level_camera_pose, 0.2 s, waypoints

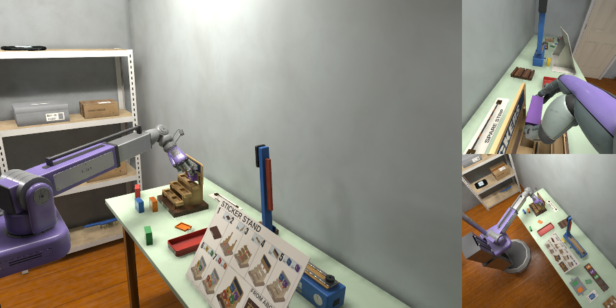R -178 603 1562, 48 85 20, 38 0 -93, 51, tips 15 12 123, 24 77 123, 7 79 123, -8 29 64, -17 31 56. Base. Camera 797, 0 31 95, 100 -1 0
R455651640548585520538500407051t500500500i500500500m500500500r500500500l500500500 B500500500

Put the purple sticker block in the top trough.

R455654644548585520538500407036t503532491i498481497m500486497r500500499l501500501
